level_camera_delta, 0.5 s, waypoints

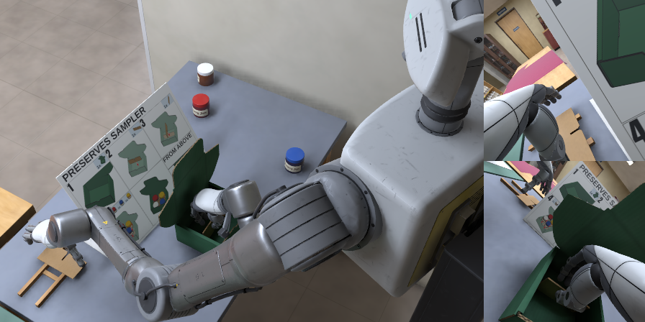R -86 1287 900, 4 99 14, -85 -4 53, 17, tips 16 34 134, 26 67 135, 7 67 135, -11 43 71. L -469 1294 821, 2 100 3, 87 0 -50, 104, tips 7 27 126, 25 -129 125, 7 -129 125, -11 -130 121. Base. Camera 1354, 0 76 66, 100 0 0

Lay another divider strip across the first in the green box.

R505421476501485499507t499496500i500503500m500504500r500500500 L500500500t500500499i500501500m500500500r500501500 B500500500
